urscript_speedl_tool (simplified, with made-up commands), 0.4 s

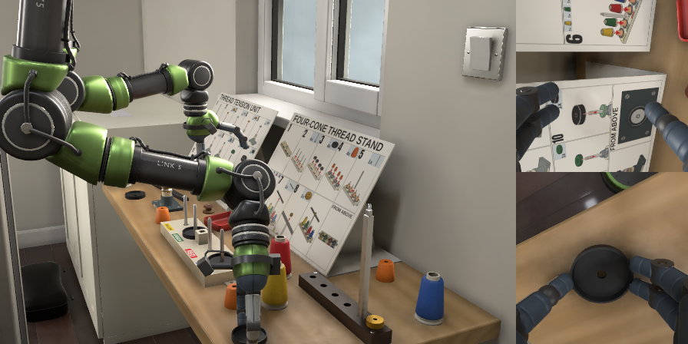R -8 497 822, -1 100 1, -9 -1 100, 51, tips 0 -35 145, 12 33 146, -12 32 146. L -73 361 1460, 61 76 22, -72 64 -26, 81, tips 0 50 146, 12 -48 147, -12 -48 147. Base. Camera 513, 0 27 96, 100 -1 0

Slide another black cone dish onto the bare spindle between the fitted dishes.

right: speedl(in_tool([0.018, 0.083, -0.145, -0.01, 0.02, -0.61]), a=5)
right: rq_move(182)
right: set_thumb([0.000, 0.000, 0.000])
right: set_index([0.000, -0.004, -0.001])
right: set_middle([0.000, 0.000, 0.000])
left: speedl(in_tool([0.000, 0.000, 0.000, 0.00, 0.00, 0.00]), a=5)
left: rq_move(91)
left: set_thumb([0.000, 0.000, 0.000])
left: set_index([0.000, 0.000, 0.000])
left: set_middle([0.000, 0.000, 0.000])
set_base([0.000, 0.000, 0.000])
